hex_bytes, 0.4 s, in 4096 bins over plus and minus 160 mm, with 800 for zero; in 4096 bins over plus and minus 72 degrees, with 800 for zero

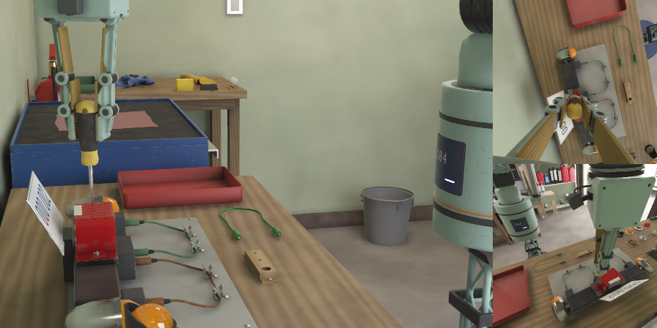R -245 202 1113, 0 100 0, 99 0 -16, 31. Camera 434, 0 23 97, 100 0 0

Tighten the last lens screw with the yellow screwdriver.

7FF8168017FC807BE7FFF
